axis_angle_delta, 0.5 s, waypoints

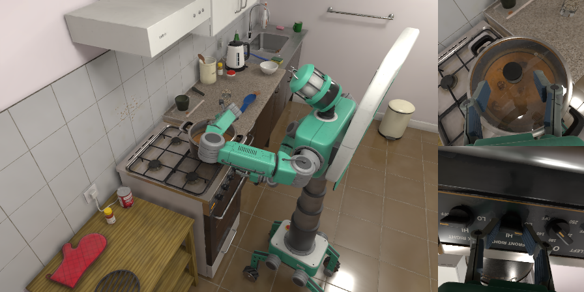R 466 7 64, 99 17 1, -17 98 8, 37. L 607 44 396, 66 -27 -70, -38 -92 0, 69. Base. Camera -219 1188 1417, 44 -62 -65, -82 -57 -1

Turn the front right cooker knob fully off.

right position: -0.1 -0.1 -0.1; rotation: 0.99 0.17 0.00 54.0; gripper: 0.0
left position: -1.7 0.6 2.4; rotation: 0.55 0.83 0.06 0.3
base: 0.0 0.0 0.0
